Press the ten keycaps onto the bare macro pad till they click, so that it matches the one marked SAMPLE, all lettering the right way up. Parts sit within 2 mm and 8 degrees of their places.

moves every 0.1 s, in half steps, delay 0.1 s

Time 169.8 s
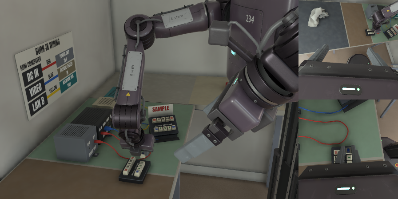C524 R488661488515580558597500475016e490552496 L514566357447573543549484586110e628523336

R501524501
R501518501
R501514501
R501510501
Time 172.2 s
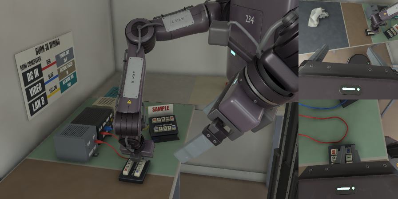C524 R488667488516580557597500474017e491554493 L514566357447573543549484586110e629523336

hold
hold
hold
hold
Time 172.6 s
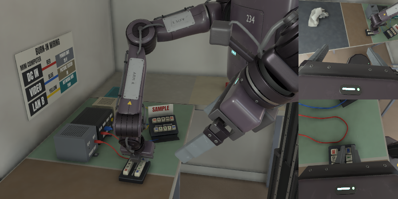C524 R488668489515580558597500474017e491555493 L514566356447573543549484586110e628523336

hold
R501494501
R503480500
R503464500499500501500
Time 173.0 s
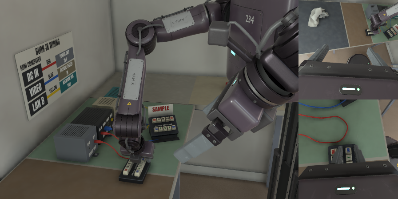C524 R488668488516580558597500474032e491555493 L514566357447573543549484586110e628523336

R501446499496498504500
R500434497490498510500e489438538
R499434490480498516500e491426555
R502444482470496523540
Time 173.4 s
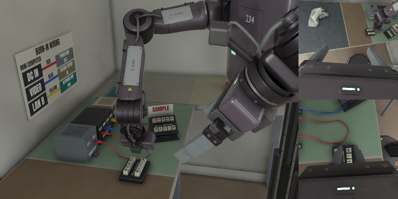C524 R488657488512583554597502475032e489546498 L514566356447573543549484586110e628523336

R502456476462494530540
R501468472458492534540
R502482468455492537540e518494595
R504492466452492537540e527528611
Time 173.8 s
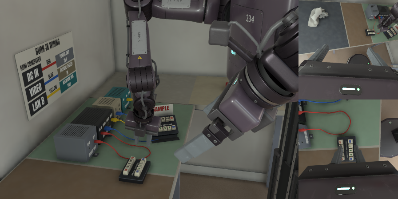C524 R488648483494594534596514477032e490533516 L514566357447573543549484586110e629523336

R502498470454492535540e539548617
R499504476461494531540e547554603 Le494500497
R501506483472496523530e543542572
R500508492484498515500e530528546
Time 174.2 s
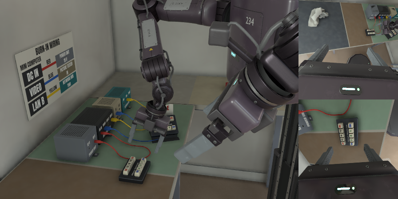C524 R488647475465594496591533473094e497541540 L514566357447573543549484586110e628524336

Re515518525
hold
hold
hold
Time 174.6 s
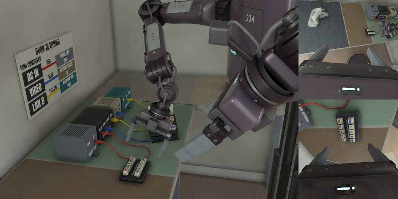C524 R488648474459591490589537472110e501545546 L514566357447573543549484586110e628523336

hold
hold
hold
hold
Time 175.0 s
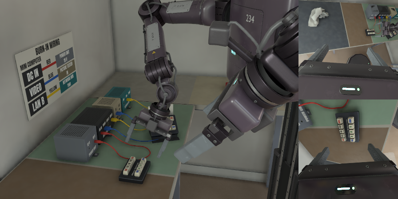C524 R488648474459591490589536472110e501545546 L514566357447573543549484586110e628523336

hold
hold
hold
hold
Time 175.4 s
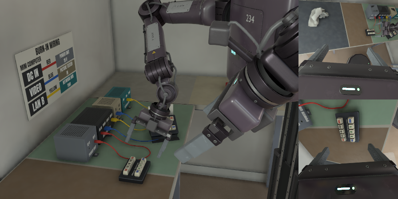C524 R488648474459591490589536472110e501545546 L514566357447573543549484586110e628523336

hold
hold
hold
hold
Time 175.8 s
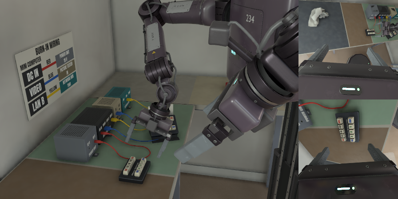C524 R488648474459591490589536472110e501545546 L514566357447573543549484586110e628523336

done
